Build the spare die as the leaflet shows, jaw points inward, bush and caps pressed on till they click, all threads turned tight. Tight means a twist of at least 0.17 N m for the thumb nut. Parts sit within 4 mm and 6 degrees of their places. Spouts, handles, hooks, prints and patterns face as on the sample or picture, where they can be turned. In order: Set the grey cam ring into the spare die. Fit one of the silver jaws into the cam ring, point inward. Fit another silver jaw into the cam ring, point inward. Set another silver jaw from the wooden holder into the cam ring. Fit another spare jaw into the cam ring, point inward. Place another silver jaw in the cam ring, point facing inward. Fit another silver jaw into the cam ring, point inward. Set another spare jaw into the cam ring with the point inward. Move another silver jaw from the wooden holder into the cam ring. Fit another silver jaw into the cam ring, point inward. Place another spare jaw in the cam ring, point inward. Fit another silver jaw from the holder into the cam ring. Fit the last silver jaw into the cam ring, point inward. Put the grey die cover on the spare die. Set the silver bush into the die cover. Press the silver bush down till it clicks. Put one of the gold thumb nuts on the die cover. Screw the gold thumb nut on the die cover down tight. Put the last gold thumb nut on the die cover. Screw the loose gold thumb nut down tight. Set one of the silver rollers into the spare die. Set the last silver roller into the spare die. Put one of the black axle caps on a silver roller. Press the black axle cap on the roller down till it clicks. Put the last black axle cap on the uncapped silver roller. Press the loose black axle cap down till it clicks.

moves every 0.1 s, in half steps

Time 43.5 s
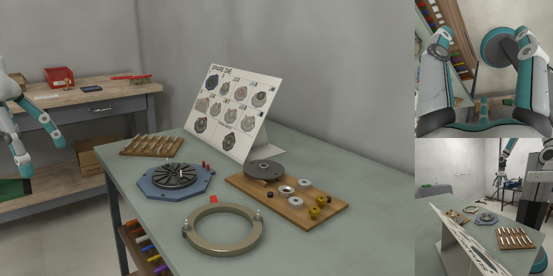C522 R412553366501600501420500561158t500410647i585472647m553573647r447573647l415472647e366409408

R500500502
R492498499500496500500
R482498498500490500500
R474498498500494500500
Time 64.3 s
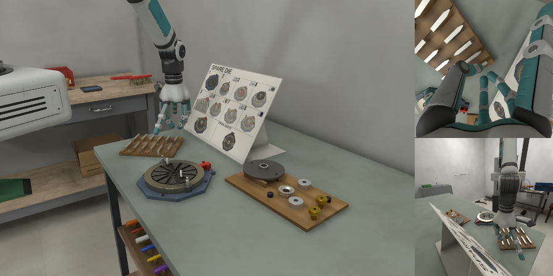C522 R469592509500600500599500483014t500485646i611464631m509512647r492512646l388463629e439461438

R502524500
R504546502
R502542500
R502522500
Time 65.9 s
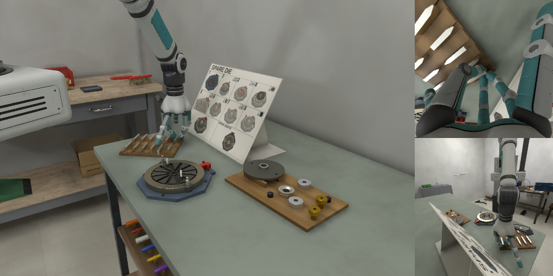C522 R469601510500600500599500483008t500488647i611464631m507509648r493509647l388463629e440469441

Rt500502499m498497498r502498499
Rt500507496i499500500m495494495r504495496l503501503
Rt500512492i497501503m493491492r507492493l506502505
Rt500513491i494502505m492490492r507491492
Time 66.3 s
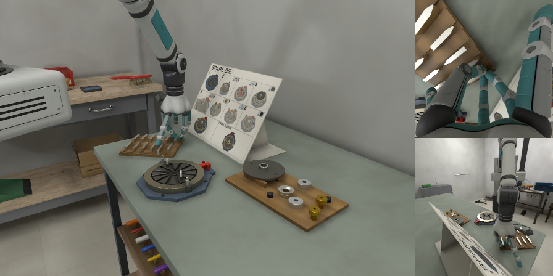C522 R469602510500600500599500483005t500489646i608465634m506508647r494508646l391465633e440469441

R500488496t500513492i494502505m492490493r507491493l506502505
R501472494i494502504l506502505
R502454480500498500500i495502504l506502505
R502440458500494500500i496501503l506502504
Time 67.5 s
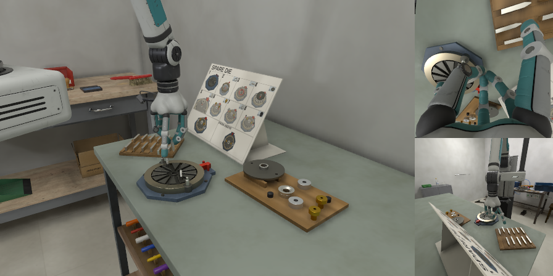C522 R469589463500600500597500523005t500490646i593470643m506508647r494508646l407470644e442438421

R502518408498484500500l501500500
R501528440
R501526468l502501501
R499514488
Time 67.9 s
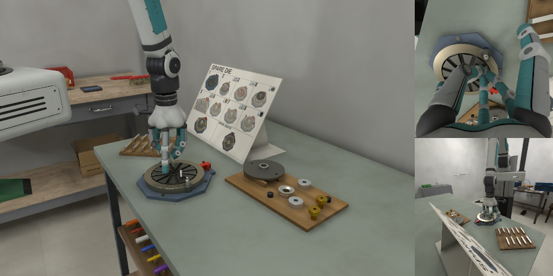C522 R469593452500600500596500528005t500490646i589471645m506508647r494508646l408470644e446437419

hold
hold
hold
R500508500
R500516502500502500500
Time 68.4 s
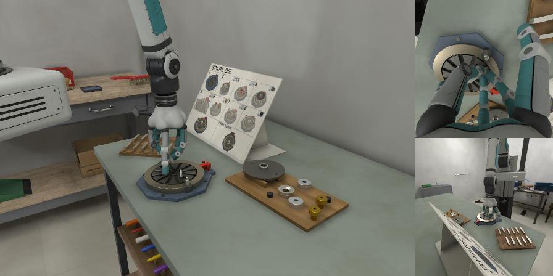C522 R469595452500600500596500528005t500490646i589471645m506508647r494508646l410471645e446438420

R500518502
R500512500
R500506498502500500500
hold
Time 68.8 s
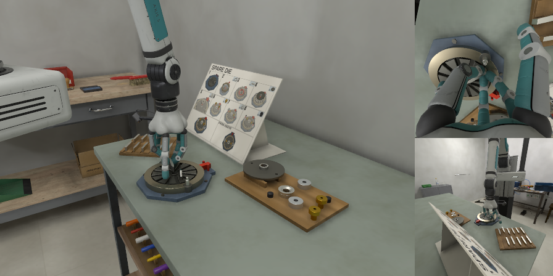C522 R469598453500600500596500527005t500490646i589471645m506508647r494508646l410471645e447441421

hold
hold
Rt500506497m496495497r504495497
Rt500501500m500499500r500499500
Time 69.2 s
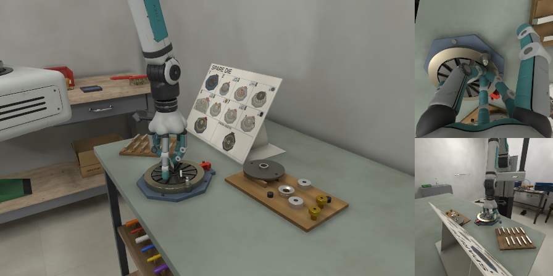C522 R469598453500600500596500527005t500489646i589471645m506508647r493508646l410471645e447441421

Rt500499500m500501500r500501500
Rm501501500r500501500
Rt500500499r500501499
Rt500499499m501501499r499501499
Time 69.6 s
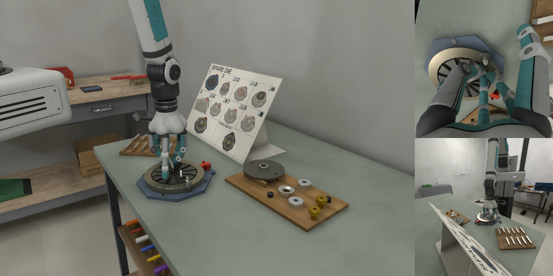C522 R469598453500600500596500527008t500487647i589471645m507509647r492510646l410471645e447441421

Rt500498499m501502499
Rm501502500r499501500
Rt500499500i504499498m501502500l496499498
Ri513496493r500501501l487496492
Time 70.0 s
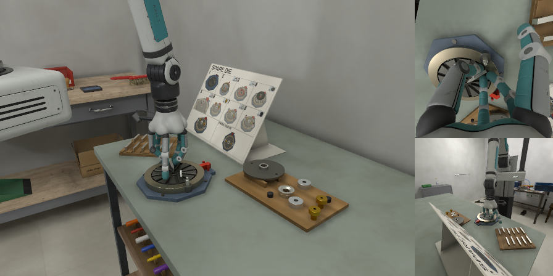C522 R469598453500600500596500527012t500486646i591471644m508511646r492511646l409471644e447441421

R500490498i516495491l484495490
R500476498i515495490r500501500l485495490
R498464504i510496492r500501500l489496491
R493458513i505498496l492497493
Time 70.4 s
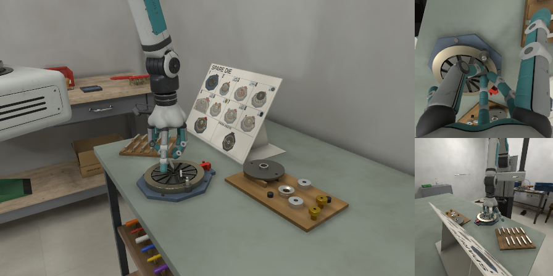C522 R469593454500600500596500527013t500486646i606466636m509512646r492512646l392465633e446438419

R483466535500510500500
R471484560500526500500i504499496
R463496579500540500500i504499496
R459498587500548502500i504499496l499499499
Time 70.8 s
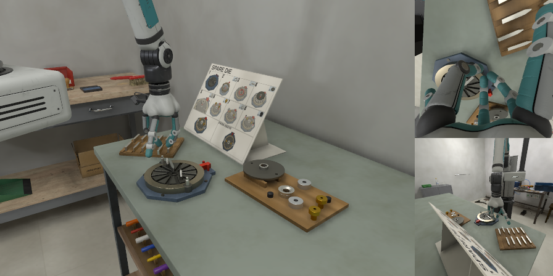C522 R462590468501600500600500505013t500485646i610464632m509512646r492512647l388464630e440437423

R461502579500542502500
R468508566502528500500
R480520542502514500500
R493532517
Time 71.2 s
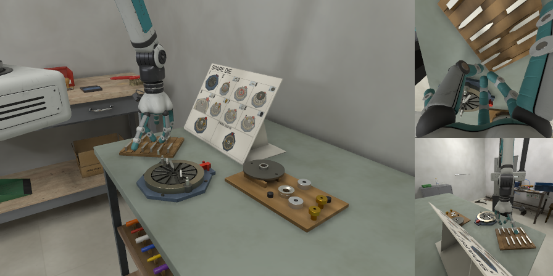C522 R457593481500600499599500487013t500485646i612464629m509512646r492512647l387463629e435443430

R498530504
hold
R500500496
hold
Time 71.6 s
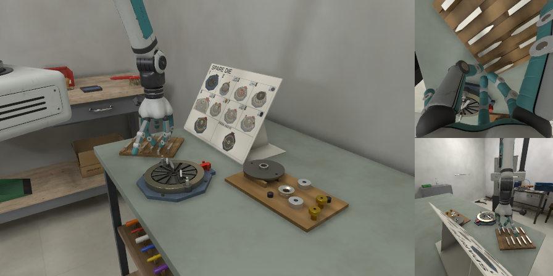C522 R456596481500600500599500487013t500485646i612464629m509512646r492512647l387463629e436446432

hold
R500512496
R500526496
R500526496
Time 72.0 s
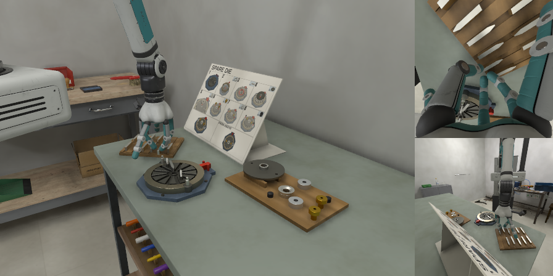C522 R456600481500600500599500487013t500485646i612464629m509512646r492512647l387463629e436448433

R500516496
R500506496
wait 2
Rm499499500r501499500
Rt500504500m497496500r503496500
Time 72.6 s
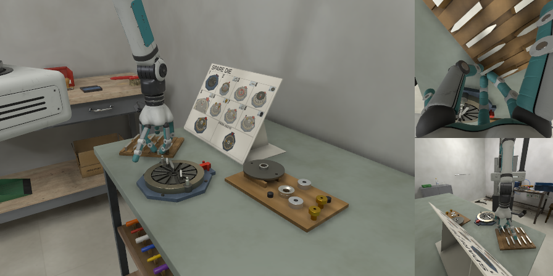C522 R456601480500600500599500487013t500485646i612464629m508512646r492512647l387463629e437450434

hold
Rm497496500r503496500
Rt500499500m499500499r504495499
Rt500503499m498497498r502497498
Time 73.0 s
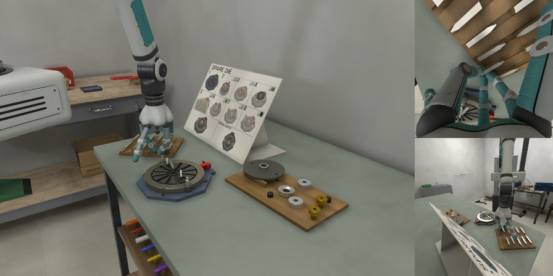C522 R456601480500600500599500487007t500488647i612464629m507509647r493509648l387463629e437450434

R500500498t500508496i497501503m495494496r505494495l504502504
Rt500513492i494502505m492490493r507491492l506502505
R500496498l506502505
R500482498t500512493i494502505m492490493r508490493l506502505
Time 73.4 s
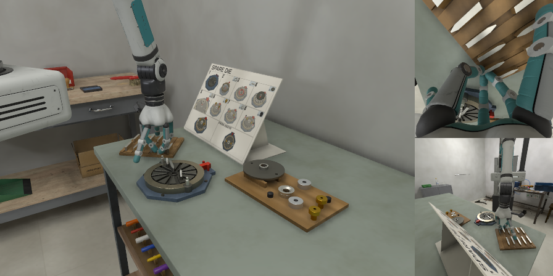C522 R456601481500600500599500487005t500489646i608465633m506508646r494508646l392465633e437450434

R502464496i494502505l506502505
R502442494i494502504r507491493l506502505
R507432485500496500500i494502504l506502504
R521450460500482500500i494502504l506502504
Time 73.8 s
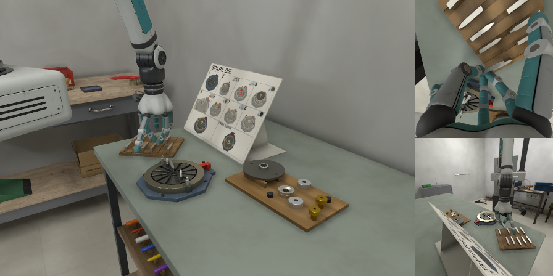C522 R457591479500600500599500488004t500489646i601467638m506508646r494508646l399467638e435442429

R536478433500468500500i493502504r507491494l506502504
R547494414500452500500i493502504l507502504
R552496404500440500500i493502504l506502503
R553498398500436500500i494502503
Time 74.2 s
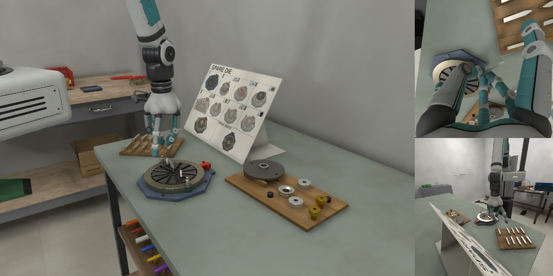C522 R466588462500600500598500522004t500489646i594469643m506508646r494508647l406469643e441436420

R551498398500436500500l504501502
R553498400500436500500
R552500402498440498500
R548502410498456498500
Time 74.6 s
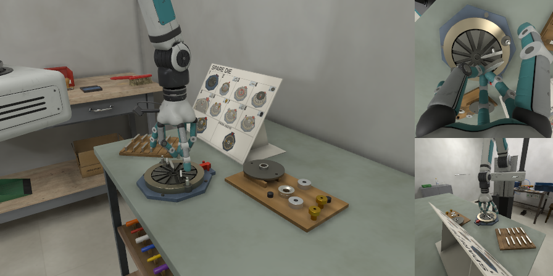C522 R477588441500600501577500564004t500489646i590471644m506508646r494508647l410470645e450432410

R539508423500474500500
R524524452500488500500
R510534479
R502524494
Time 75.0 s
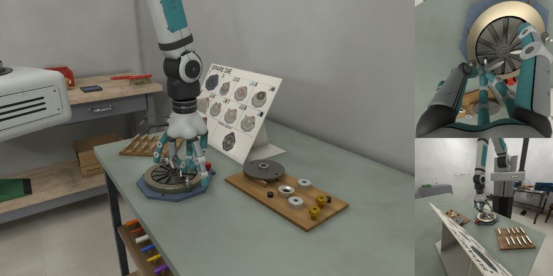C522 R483593430499600501569500573004t500489646i590471644m506508646r494508647l410470645e457435406

R498508498
Rr508492494l501501500
hold
hold
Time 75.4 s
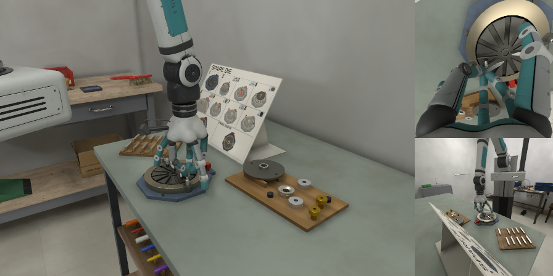C522 R483594430500600500569500572004t500489646i590471644m506508646r494508647l411471645e457435407

hold
R500498500
hold
R498498500m491490492r507492494
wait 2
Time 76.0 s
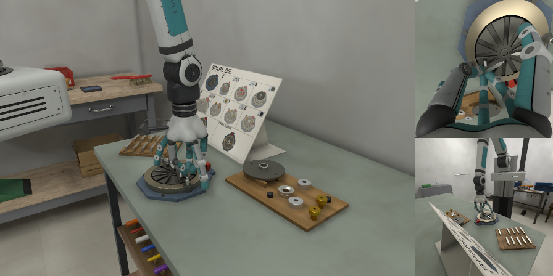C522 R483594430500600500569500572004t500489646i590471644m506508646r494508647l411471645e457435407

hold
R500508498
R500518498500498500500
R500518500
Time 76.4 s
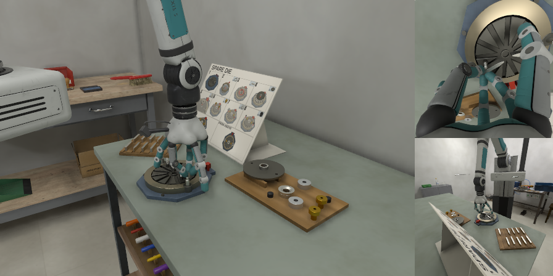C522 R483596430500600500569500573004t500489646i590471644m506508646r494508647l411471645e458437408

R500514500
hold
hold
hold
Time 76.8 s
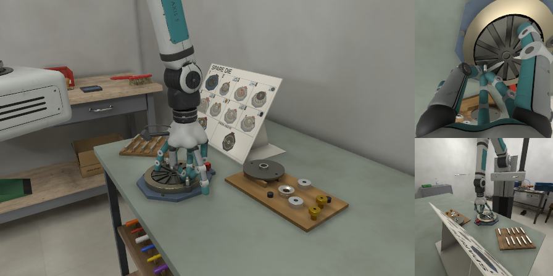C522 R483598430500600500568500573004t500489646i590471644m506508646r494508647l411471645e459439409

R500500498t499509495m493492494r505495496
Rt500503498m498497498r502498499
Rt500499500m500501500r500501500
Rm500501500r499501500
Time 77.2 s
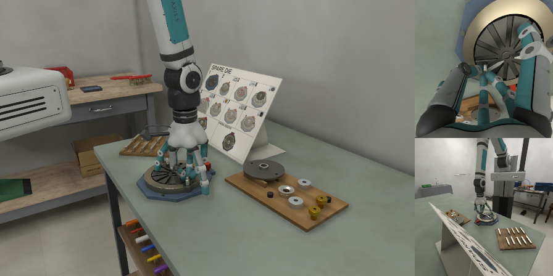C522 R483598430500600500568500573006t500488647i590471644m507508647r494508647l411471645e459439409

Rm500501500
Rt500500499m500501500r499501500
Rt500498499m501502500r498502500
hold
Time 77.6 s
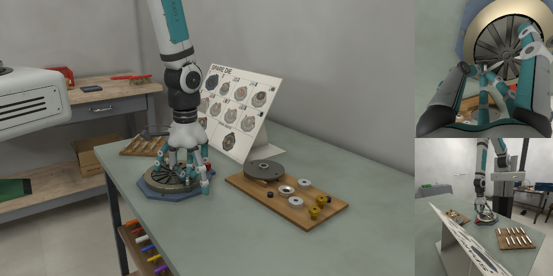C522 R483598430500600500568500573008t500486646i590471644m507509646r493509646l411471645e459439409

Rt500498500m501502500r499502500
Rt500500501m501502500
R500496498t500501500m501502500
R500484498
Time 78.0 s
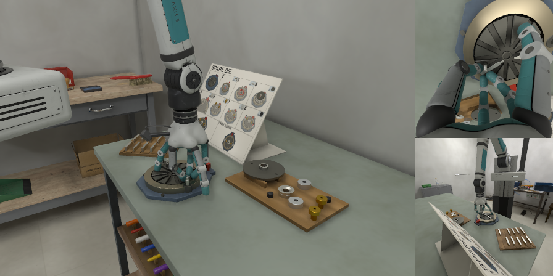C522 R483598430500600500568500573012t500485646i590471644m508511646r492511646l411471645e459439409

R498468500i507498497r499501500l493498497
R493448511500504500500i515495492l487496493
R488440529500508500500t500499500i516495490l487496492
R479456556500524500500t500499501i512496491r500501500l487496491
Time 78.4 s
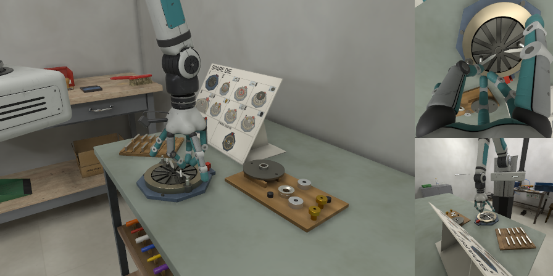C522 R482588433500600500570500571013t500486646i603467638m509512646r491511646l401468640e453432406

R471480582500542500500l488496491
R466494595500554500500i505498496l490496492
R464498597500560500500i506498495
R462498597500562500500l496499497
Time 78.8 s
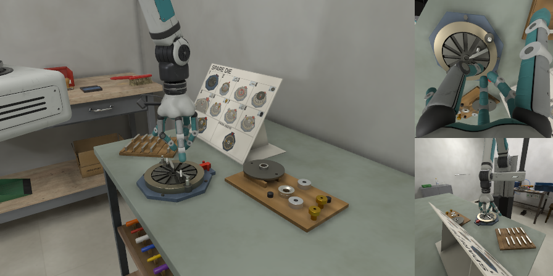C522 R475586453500600499592500540013t500485647i606465635m509512646r491512646l389464631e446433415

R464498597502562500500
R464498595502562500500i504499496l499500499
R466502593502560500500
R469516582502544500500
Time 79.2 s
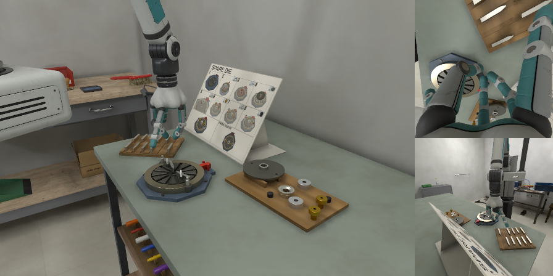C522 R467586475501600499600499495013t500485647i609465633m509512646r491512646l388464630e440439424

R477534562502524500500i504499496
R487544535502510500500i504499496
R497544512
R500526500
